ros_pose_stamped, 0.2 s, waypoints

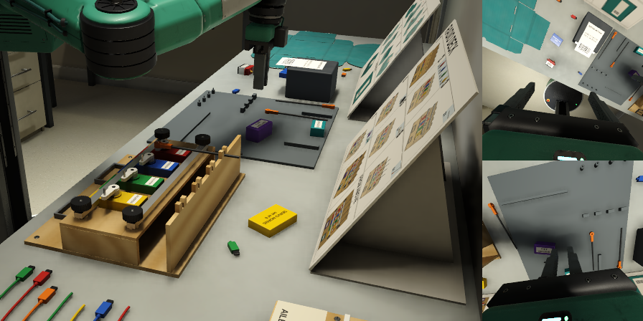R 578 -235 104, -2 0 -100, 28 96 -1, 20. L 563 111 319, 0 0 -100, 0 -100 0, 110. Base. Camera 526 -1298 431, 2 90 -43, 100 0 3
right_pose: {position: {x: 0.5779, y: -0.2350, z: 0.1043}, orientation: {x: -0.143, y: -0.990, z: 0.002, w: 0.011}}
right_gripper: {position: 0.0198}
left_pose: {position: {x: 0.5632, y: 0.1110, z: 0.3185}, orientation: {x: -1.000, y: 0.000, z: 0.001, w: 0.001}}
left_gripper: {position: 0.1100}
base: {forward: 0.0000, left: 0.0000, turn_left: 0.000}

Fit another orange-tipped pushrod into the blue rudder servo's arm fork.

right_pose: {position: {x: 0.6052, y: -0.1844, z: 0.0827}, orientation: {x: -0.142, y: -0.990, z: 0.000, w: 0.008}}
left_pose: {position: {x: 0.5629, y: 0.1115, z: 0.3184}, orientation: {x: -1.000, y: 0.000, z: 0.001, w: 0.000}}
